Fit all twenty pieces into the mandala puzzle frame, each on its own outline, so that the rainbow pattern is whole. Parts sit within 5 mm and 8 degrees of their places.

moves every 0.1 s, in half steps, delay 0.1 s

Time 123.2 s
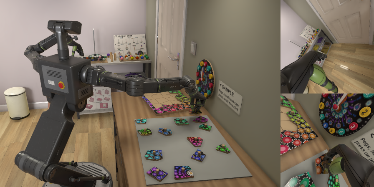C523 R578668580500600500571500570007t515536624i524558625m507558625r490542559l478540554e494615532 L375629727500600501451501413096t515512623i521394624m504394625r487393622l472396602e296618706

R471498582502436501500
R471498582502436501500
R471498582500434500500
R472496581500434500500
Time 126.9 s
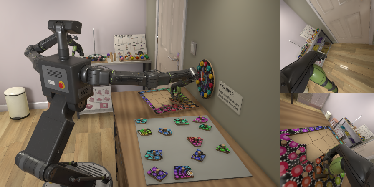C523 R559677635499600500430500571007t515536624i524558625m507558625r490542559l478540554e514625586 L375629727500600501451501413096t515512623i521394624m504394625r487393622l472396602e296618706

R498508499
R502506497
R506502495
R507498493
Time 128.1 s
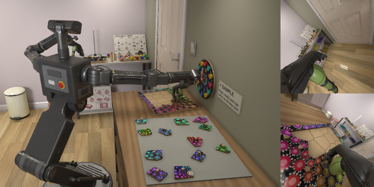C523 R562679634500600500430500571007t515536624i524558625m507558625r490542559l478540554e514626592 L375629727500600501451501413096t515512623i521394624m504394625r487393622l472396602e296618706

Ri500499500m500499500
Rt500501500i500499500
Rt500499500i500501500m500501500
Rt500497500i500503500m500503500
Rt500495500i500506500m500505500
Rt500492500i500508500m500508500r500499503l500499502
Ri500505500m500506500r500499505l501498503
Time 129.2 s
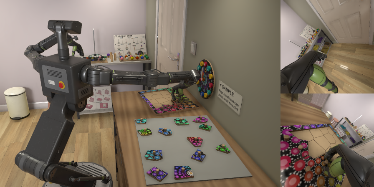C523 R562679633499600500430500571024t515527624i524566625m507567625r490540564l479538557e514626592 L375629727500600501451501413096t515512623i521394624m504394625r487393622l472396602e296618706

R491448499i500501500r500500501
R481438496l500501501
R466442489
R452454485501498498500
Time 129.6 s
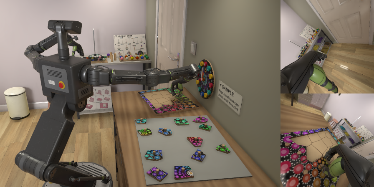C523 R560669633500600500430500571025t515527624i524567625m507567625r490540566l478539559e515623586 L375629727500600501451501413096t515512623i521394624m504394625r487393622l472396602e296618706

R439470482
R431482480
R434490483
R448496488
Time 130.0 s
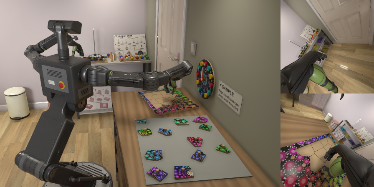C523 R546663628501600500429501571025t515527624i524567625m507567625r490540566l478539559e512621564 L375629727500600501451501413096t515512623i521394624m504394625r487393622l472396602e296618706

R464498492500498503500
R479498495
R490498498
R496498499500500500500
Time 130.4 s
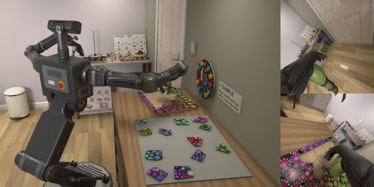C523 R541663627500600500429500570025t515527624i524567625m507567625r490540566l478539559e510621559 L375629727500600501451501413096t515512623i521394624m504394625r487393622l472396602e296618706

hold
hold
B497497496
B488489484
R499498494 B476479469
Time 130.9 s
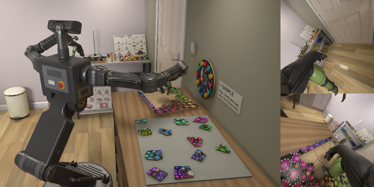C523 R541663625500600500429500571025t515527624i524567625m507567625r490540566l478539559e510621558 L376629727500600500450500413096t515512623i521394624m504394625r487393622l472396602e296618706

B466472456
B462469453
B465471457
B475479469
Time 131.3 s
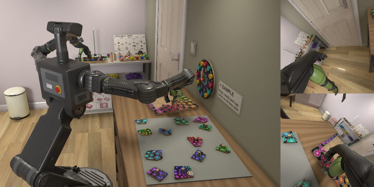C523 R545663579500600501440499580025t515527624i524567625m507567625r490540566l478539559e505621518 L397628703500600501438501421096t515512623i521394624m504394625r487393622l472396602e315618696

B488490484
hold
hold
hold
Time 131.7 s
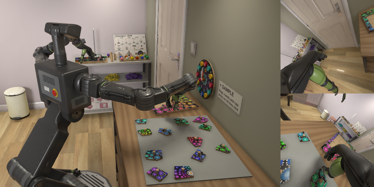C523 R545663573500600500442500582025t515527624i524567625m507567625r490540566l478539559e503621511 L400629701500600501436501423096t515512623i521394624m504394625r487393622l472396602e318619693

hold
hold
hold
hold
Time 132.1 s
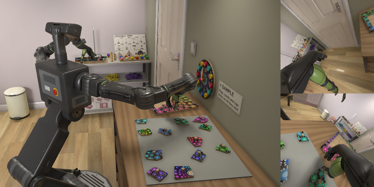C523 R545663572500600500442500582025t515527624i524567625m507567625r490540566l478539559e503621511 L401629700500600501436501423096t515512623i521394624m504394625r487393622l472396602e318618694

hold
hold
R506498499500506500500
R516500499500514500500
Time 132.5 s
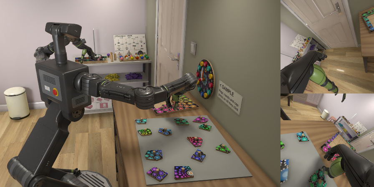C523 R546663573500600500443500582025t515527624i524567625m507567625r490540566l478539559e503621512 L400629701500600501436501423096t515512623i521394624m504394625r487393622l472396602e318618694

R534502500500526500500
R550504501500538500500
R570506501500552500500
R583508500500564497500
